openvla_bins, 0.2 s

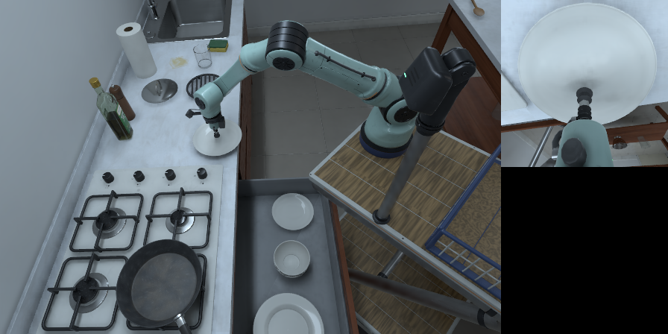R -133 -125 1279, 8 59 80, -1 -80 60, 40. Camera 1392, -9 -59 -80

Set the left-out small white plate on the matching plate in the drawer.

127 129 130 128 130 126 255
